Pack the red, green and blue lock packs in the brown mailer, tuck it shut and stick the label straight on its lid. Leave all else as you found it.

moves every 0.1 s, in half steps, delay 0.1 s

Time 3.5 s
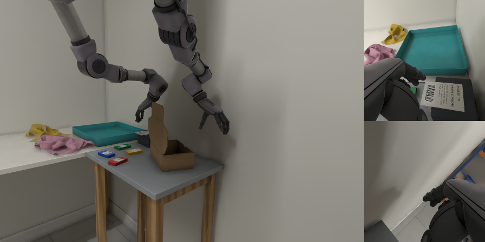C511 R536554487504600507590500457096t515488623i526605624m505606625r484606622l460602603e495466423 L457556548521592532595489470096t515512623i526395624m505394625r484394622l460398603e412492470

hold
R514510489501500498500 L493490508504506499500
R534526470503502497500 L485472523513514498500
R556544450506502493500 L475464534524524495500
R573556436507502492500 L469468541531534492500
R586560425508500488500 L467470540537542494500
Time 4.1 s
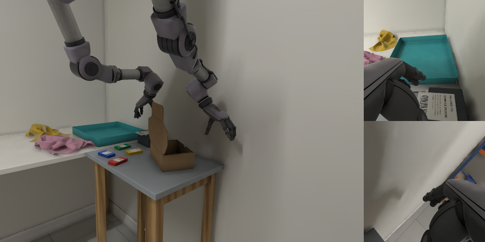C511 R544560480507599510590498456096t515488623i526605624m505606625r484606622l460602603e494473417 L454550553528587540590491457096t515512623i526395624m505394625r484394622l460398603e405494468

R588556421508500488500 L475468534539544495500
R583554414506498485500 L481466522538546497500
R584548412507496483500 L487462517538546497500
R578542410508494481500 L491460510538546499500
R581538403508490479500 L494456507538548499500
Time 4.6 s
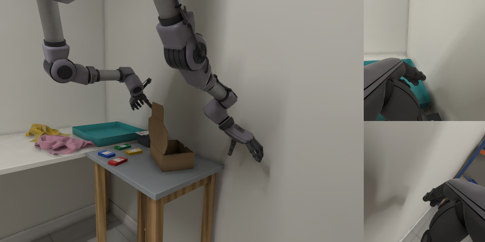C511 R567574458519597516590490457096t515488623i526605624m505606625r484606622l460602603e501484402 L449540561550570551565509424096t515512623i526395624m505394625r484394622l460398603e383496464

R579528400509484478500 L496454501538548499500
R573518398509480476500 L496454499535548500500
R562504401513470470500 L497454495535548502500
R547490412516458467500 L496456493532550503500
R512472443518448468500 L495460488529552506500
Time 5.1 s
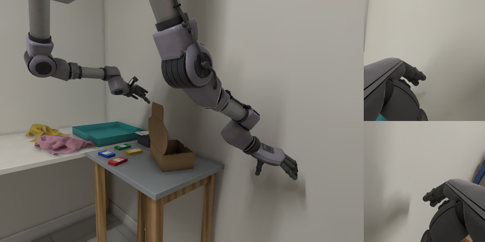C511 R587578430537587533593469478096t515488623i526605624m505606625r484606622l460602603e501497370 L449527560573554542522539411096t515512623i526395624m505394625r484394622l460398603e361490465

R476456483519444472500 L493464490527552508500
R444446515517446476500 L488468490524550509500
R428444531518450480500 L489474488520546510500
R422442538517452484500 L492482485517546513500
R413434535513450483500 L494488477514550517500
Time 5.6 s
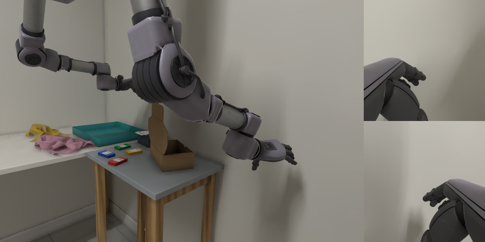C511 R574564434530573562586451516096t515488623i526605624m505606625r484606622l460602603e490501349 L447519556581555518479557421096t515512623i526395624m505394625r484394622l460398603e350480473

R404426528512446481500e449502448 L496492472513554518500
R397424518508444479500e449500446 L496496470513554520500
R394424507502444480500e457494442 L497498468513554520500
R396428493498444479500 L500502465510554522500
R396430484494444477500 L500506465510552524500
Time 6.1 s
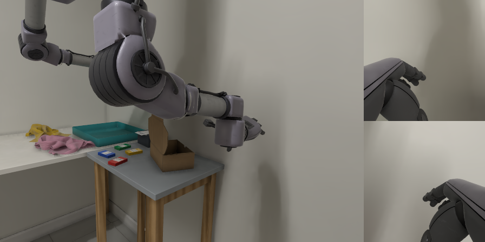C511 R549548438511567574562438548096t515488623i526605624m505606625r484606622l460602603e479501337 L446519547573568490439558446096t515512623i526395624m505394625r484394622l460398603e349475479

R391434474490444476500 L498510464509554526500
R394442465486446477500 L494514465509552526500
R395446453480444475500 L493512467509554528500
R398450441476446474500 L492510469508552529500
R405452433474448474500 L495506474508550529500
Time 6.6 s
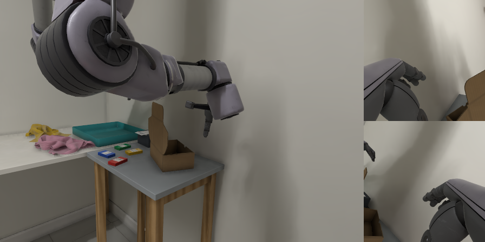C511 R520532428491577563516438577096t515488623i526605624m505606625r484606622l460602603e471495320 L443522537544584468410542488096t515512623i526395624m505394625r484394622l460398603e358477484

R412456429472450475500 L494504477506548529500
R431464436475460478500 L496500484505540526500
R451474454482472484500 L496498491503530520500
R474484476490484493500 L498498493501516511500
hold
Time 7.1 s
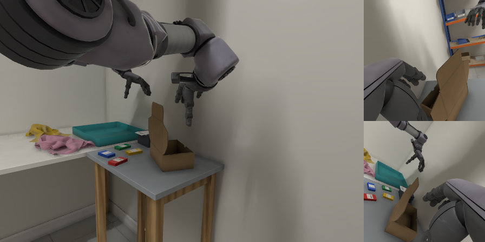C511 R501524411489590541476457587096t515488623i526605624m505606625r484606622l460602603e468487306 L440523532512592462405522523096t515512623i526395624m505394625r484394622l460398603e373479489

R502500501500500500500
hold
hold
R522516509495502503500t500502501i500498501m500498500r500498500l500498501
R546536515490504507500t500505501i499495501m500494500r501494500l501496502
R572548523486508511500t500509501i499491501m500491500r501491500l501494503
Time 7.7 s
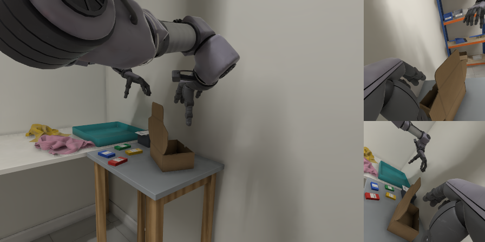C511 R503525411488591539476459588096t515488623i526605625m505606625r484606622l460602603e470488307 L440523532511592462405521523096t515512623i526395624m505394625r484394622l460398603e374479489

R588554526482512513500t500510501i499490500m500489500r501490500l501493503
R601552532479514515500t500511500i499490500m500489500r501489500l501494503
R601544534481514515500t500511500i499490500m500489500r501489500l501494503
R588530528483514514500t500511500i499490500m500489500r501489500l501493502
R569520520486512511500t500511500i499489500m500489500r501489500l502491502
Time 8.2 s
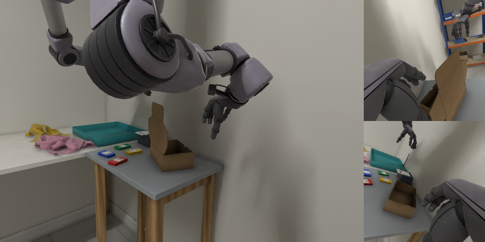C511 R525538418479594527489471595072t515503624i524590626m505591625r485590622l462593608e486495323 L440523532511592462405521523096t515512623i526395624m505394625r484394622l460398603e374479489

R538510511t500511500i499489500m500489500r501489500l502491501
R513504504498502501500t500511500i500496500m500498500r500495500l502492500
Rt500498500m500499500r500499500l500500499
Rt500498500i500498500m500498500r500499500l500499500
Rt500499500i500499500m500499500r500498500l501497500 B500500501
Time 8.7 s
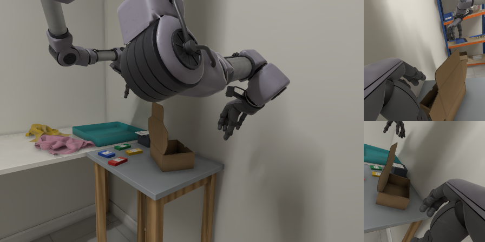C511 R535541420475594522496476597047t515517625i523579626m505580625r486578622l465580609e493497330 L440523532511592462405521523096t515512623i526395624m505394625r484394622l460398603e374479489

Rt501519497i499490499m500496499 B503504508
Rt500501500i500499500m500499500l500499500 B508512520
Rt500503500i500498500m500498500l500499500 B513521536
Rt499493501i500504500 B517529549
Ri500502500 B521536561
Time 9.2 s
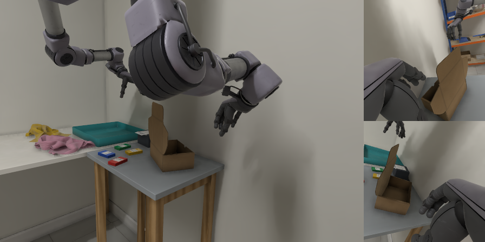C511 R530541435474594520489476596040t515520624i523574625m505576625r487576622l465578609e495497346 L428523540514592463404521516096t515512623i526395624m505394625r484394622l460398603e362479492

B524541568
B525544573
Rt500499500 B525545575
B524543573
B522539566
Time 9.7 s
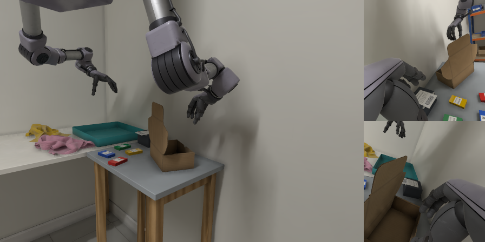C511 R508541480470594513466476591043t515518624i523576625m505576625r487576622l466577609e496497381 L385523558522592467402521493096t515512623i526395624m505394625r484394622l460398603e335479496

B520535560
B516527547
B511519533
B507511519
hold
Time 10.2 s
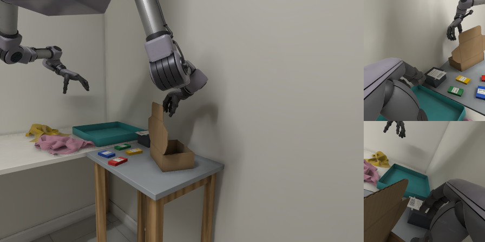C511 R482541513468594507449476583043t515518624i523576625m505576625r487576622l466577609e489497413 L345523565528592472406521474096t515512623i526395624m505394625r484394622l460398603e309479494

hold
hold
hold
hold
hold
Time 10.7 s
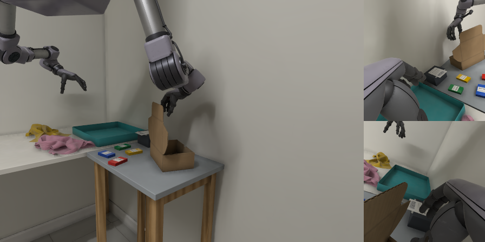C511 R481541514468594507448476582043t515518624i523576625m505576625r487576622l466577609e489497415 L344523565528592472406521473096t515512623i526395624m505394625r484394622l460398603e307479494

R511520512494504500500
R521542527487510500500
R528560541480514503500
R528576546474516503500
R519586549472516504500
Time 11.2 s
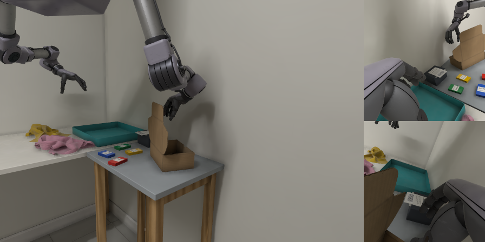C511 R485551520466594499455485588043t515518624i523576625m505576625r487576622l466577609e486498429 L343523565528592472406521473096t515512623i526395624m505394625r484394622l460398603e307479494

R506586545471514506500
R498578529478508504500
R497560510
R498538499
R500512500501502498500
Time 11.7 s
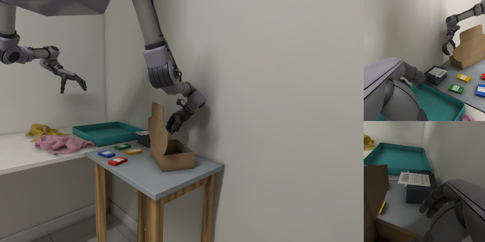C511 R486570527462591485462500593043t515518624i523576625m505576625r487576622l466577609e482497446 L343523565528592472406521473096t515512623i526395624m505394625r484394622l460398603e307479494

hold
hold
hold
hold
R501518498
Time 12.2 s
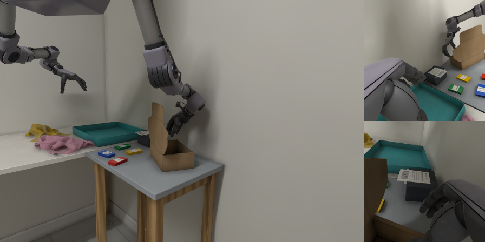C511 R486571527462591485463500593043t515518624i523576625m505576625r487576622l466577609e482497446 L343523565528592472406521473096t515512623i526395624m505394625r484394622l460398603e307479494

R501536498t500502500i500498500m500498500r500498500l500498500
R500544500t500501500m500499500r500496500l501495500
R499546502t500506500i500497500m500499500r501494500l501494500
R500540500t500501500i500499500m500499500r500499500l500499500
R500530500t500504500i500496500m500496500r500497500l500498500
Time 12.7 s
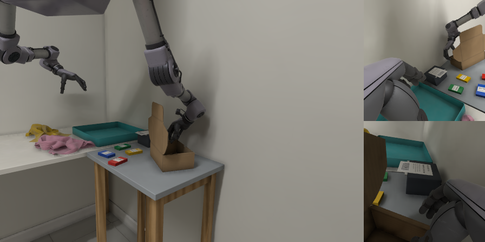C511 R486581527462591485463500593039t515521624i523574625m505575625r487572622l467572609e482496452 L343523565528592472406521473096t515512623i526395624m505394625r484394622l460398603e307479494

R500516500t500504500i500495500m500495500r500497500l501497500
Rm500495500
Rt500505499m500499500
Rt501511498i500494499m500497500r500495500l501495500
Rt500502500i500497500r500497500l501497500
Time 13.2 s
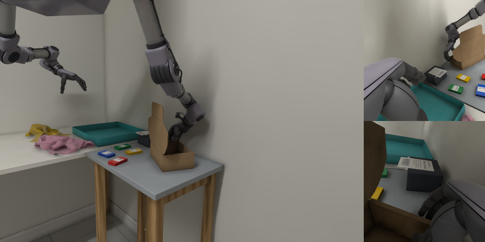C511 R486583527462591485463500593028t515526624i522569625m505570625r487569622l467569609e483494456 L343523565528592472406521473096t515512623i526395624m505394625r484394622l460398603e307479494

Rt500502501i500495500m500495500r500495500l501495500
Rt499500501i500497500m500495500r500495500l501495500
Rt500503500i500496500m500495500r500495500l501495500
Rt500505500i500496500m500495500r500494500l501495500
Rt500505500i500496500m500495500r500494500l501495500
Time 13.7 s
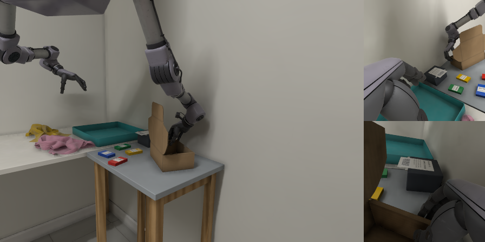C511 R486583527462591485463500593015t515532624i522562625m505562625r488560622l469561609e483494456 L343523565528592472406521473096t515512623i526395624m505394625r484394622l460398603e307479494

Rt500504500i500495500m500495500r500494500l501495500
Rt500505500i500495500m500495500r501494500l501495500
Rt500500499i500495500m500495500r500499499l501495500
Ri500495500m500495500r500500499l501496500
Rt500505498i500498499m500499499r500497499
